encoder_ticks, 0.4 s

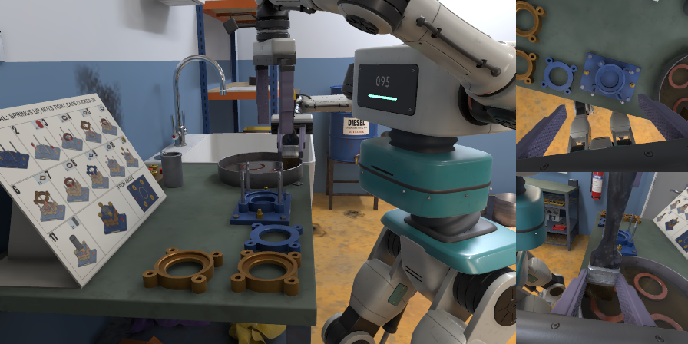R joints 108 140 -112 126 -43 78 -84, 224 -319 73, 37 82 -43, 91 -41 0, 50. L joints 117 2 -85 84 -63 98 -95, 367 -60 204, 0 0 -100, 0 -100 0, 128. Torso joints 303. Base. Camera 648 726 331, -28 -92 -27, -95 30 -2
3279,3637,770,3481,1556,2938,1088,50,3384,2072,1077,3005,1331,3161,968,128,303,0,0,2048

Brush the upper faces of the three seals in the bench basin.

3275,3600,765,3459,1561,2923,1084,40,3384,2072,1077,3006,1331,3160,969,128,304,0,0,2048
